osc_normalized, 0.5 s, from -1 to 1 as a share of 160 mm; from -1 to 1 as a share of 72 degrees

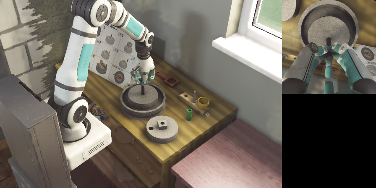R 532 97 147, 0 2 -100, 59 81 1, 9, tips 0 -12 145, 11 -3 146, 8 10 146, -8 11 146, -12 -3 146. Base. Camera -381 -832 1199, 53 54 -66, 72 -70 0

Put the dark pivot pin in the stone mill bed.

[0.001, -0.003, -0.035, 0.000, 0.000, 0.000, 1.00, 0.000, -0.207, 0.114, 0.217, -0.065, 0.174, 0.127, 0.188, 0.170, -0.130, 0.179, 0.167, -0.213, -0.072, 0.163, 0.000, 0.000, 0.000]
